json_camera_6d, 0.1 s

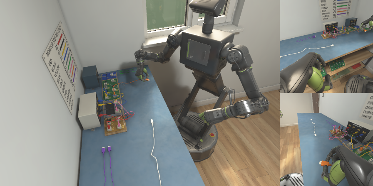R 55 -99 1348, 52 79 32, -52 59 -61, 4, tips 17 33 107, 19 59 109, 7 45 63, -10 43 56, -22 41 51. L 377 137 970, 1 34 94, 99 -15 5, 15, tips 17 -26 107, 17 -68 108, 7 -44 74, -10 -40 66, -21 -39 60. Base. Camera 898, -9 -76 -65
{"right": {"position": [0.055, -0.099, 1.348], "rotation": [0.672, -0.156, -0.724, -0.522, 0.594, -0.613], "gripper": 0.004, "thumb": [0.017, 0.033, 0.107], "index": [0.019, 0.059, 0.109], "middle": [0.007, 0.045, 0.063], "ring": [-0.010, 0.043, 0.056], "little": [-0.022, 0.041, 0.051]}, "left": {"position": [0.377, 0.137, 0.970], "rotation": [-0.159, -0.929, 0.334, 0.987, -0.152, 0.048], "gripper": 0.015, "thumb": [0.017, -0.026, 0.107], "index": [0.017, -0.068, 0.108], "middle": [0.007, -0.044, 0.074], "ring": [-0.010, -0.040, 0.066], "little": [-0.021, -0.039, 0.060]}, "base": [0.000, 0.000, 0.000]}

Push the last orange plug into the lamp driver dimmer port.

{"right": {"position": [0.050, -0.075, 1.309], "rotation": [0.709, -0.195, -0.677, -0.454, 0.608, -0.651], "gripper": 0.000, "thumb": [0.018, 0.044, 0.102], "index": [0.021, 0.047, 0.102], "middle": [0.007, 0.044, 0.063], "ring": [-0.010, 0.043, 0.056], "little": [-0.021, 0.041, 0.052]}, "left": {"position": [0.377, 0.137, 0.970], "rotation": [-0.158, -0.929, 0.334, 0.987, -0.150, 0.049], "gripper": 0.016, "thumb": [0.017, -0.025, 0.107], "index": [0.018, -0.068, 0.108], "middle": [0.007, -0.044, 0.073], "ring": [-0.010, -0.040, 0.066], "little": [-0.021, -0.039, 0.060]}, "base": [0.000, 0.000, 0.000]}
